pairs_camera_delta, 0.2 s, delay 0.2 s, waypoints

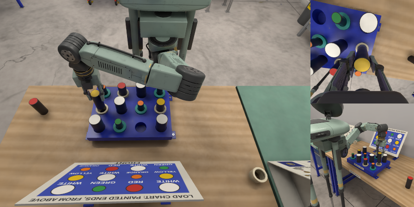R -253 -34 716, -3 55 84, -98 15 -13, 39. Base. Camera 770, 3 -54 -84

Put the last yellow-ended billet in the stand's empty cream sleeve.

position x=+1 y=+3 z=+5 rotation rx=+0.0 ry=+0.0 rz=-0.1 grip=-9 | base forward=+0 left=+0 turn_left=+0.0
